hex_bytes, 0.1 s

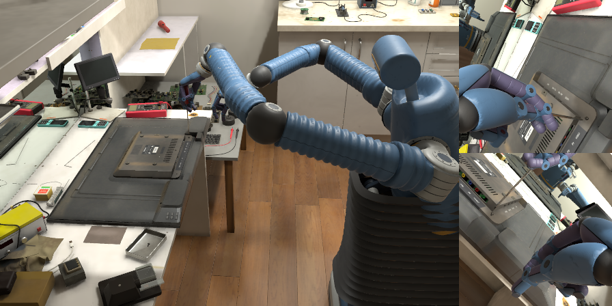R -60 866 1712, -35 94 -1, -94 -35 -4, 3, tips 16 28 144, 15 57 142, 6 35 83, -9 31 70. L -163 768 1602, -5 98 -19, 93 -2 -36, 0, tips 17 -55 142, 24 -37 140, 5 -46 143, -9 -36 58. Camera 952, -1 52 85, 100 3 0

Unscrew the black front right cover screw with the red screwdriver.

801800800800800800F6D8008008008008008008008008008008008007CA7F881086D7F9A48FFF800800800800800800800800800800800800
